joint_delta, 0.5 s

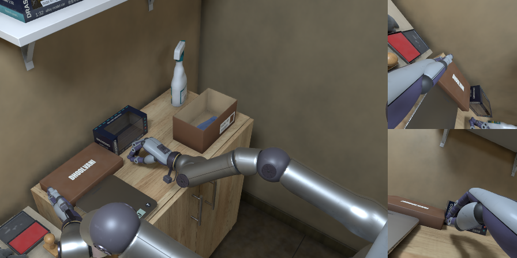R joints -33 83 57 3 -35 -1, 727 255 50, 52 57 -63, 68 17 72, 0, tips 16 47 137, 23 59 138, 5 57 138, -12 56 134. L joints 35 38 110 -51 -46 113, 624 454 94, 71 -70 -7, -61 -66 43, 33, tips 61 -114 82, 33 -158 106, 6 -170 111, -22 -160 106. Camera -213 522 1007, 67 -36 -65, -45 -89 3

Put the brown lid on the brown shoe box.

R525611289444589542500t500504499i500497499m500499500r499501500 L500500499499500501499t499500500i500500500m500501501r500500500
